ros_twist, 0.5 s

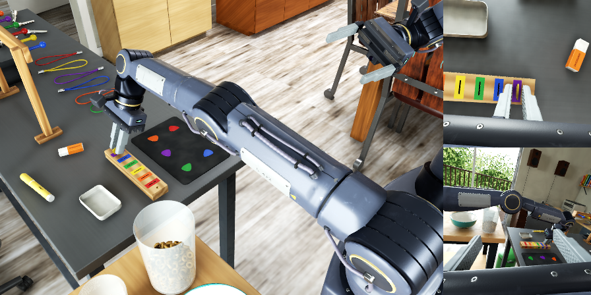R 343 -95 299, 28 96 -7, 91 -24 33, 110. L 724 272 43, 7 37 -93, 100 0 8, 15. Camera -7 592 691, 55 -51 -66, -69 -72 -1

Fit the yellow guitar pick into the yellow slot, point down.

right_twist: {linear: {x: 0.000, y: 0.000, z: 0.000}, angular: {x: 0.00, y: 0.00, z: 0.00}}
right_gripper: {position: 0.110}
left_twist: {linear: {x: 0.000, y: 0.000, z: 0.000}, angular: {x: 0.00, y: -0.01, z: 0.00}}
left_gripper: {position: 0.000}
